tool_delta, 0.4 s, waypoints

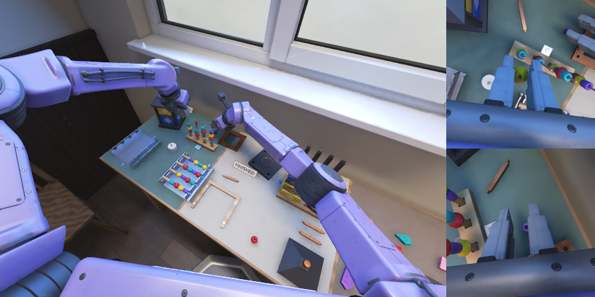R -39 558 580, -49 72 49, 71 0 70, 22. L -160 457 539, 10 94 32, 96 0 -29, 20. Base. Head 7 52. Camera 625, 0 79 61, 100 0 0

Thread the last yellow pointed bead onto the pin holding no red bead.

R491502511499501502500 L512504496499502501480 B501500500 E500500
